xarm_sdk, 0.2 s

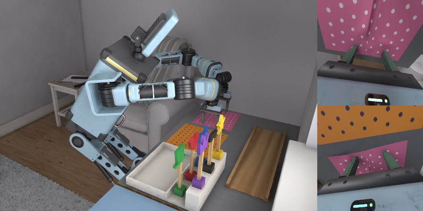R 535 57 13, 0 0 -100, -97 26 0, 70. L 590 255 13, 0 1 -100, -96 28 0, 70. Base. Camera 526 -1370 774, -18 89 -42, 98 20 1
right.set_servo_cartesian([535.5, 57.4, 13.1, 180.0, 0.1, -104.8])
right.set_gripper_position(541)
left.set_servo_cartesian([589.6, 255.4, 13.3, 179.7, 0.7, -106.3])
left.set_gripper_position(543)
base.move(0.0, 0.0, 0.0)

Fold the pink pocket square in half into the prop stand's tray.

right.set_servo_cartesian([535.9, 56.3, 9.1, 179.7, 0.1, -104.9])
right.set_gripper_position(544)
left.set_servo_cartesian([590.8, 255.4, 9.2, 179.4, 0.7, -106.2])
left.set_gripper_position(550)
base.move(0.0, 0.1, 0.0)
